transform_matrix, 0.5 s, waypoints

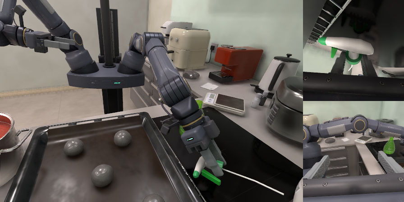R 390 -103 264, -9 99 -14, 99 10 4, 110. L 822 347 47, 55 46 -69, -73 67 -13, 34. Camera 1063 114 375, -86 16 -48, 15 99 6
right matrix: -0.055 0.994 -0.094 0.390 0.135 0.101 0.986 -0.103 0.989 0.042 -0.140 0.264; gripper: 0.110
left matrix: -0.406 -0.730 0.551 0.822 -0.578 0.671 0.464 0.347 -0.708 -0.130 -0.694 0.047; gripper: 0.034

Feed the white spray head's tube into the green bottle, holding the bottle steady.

right matrix: -0.032 0.996 -0.081 0.397 0.177 0.085 0.980 -0.094 0.984 0.017 -0.180 0.257
left matrix: -0.309 -0.816 0.489 0.789 -0.781 0.511 0.359 0.333 -0.543 -0.271 -0.795 0.128; gripper: 0.027
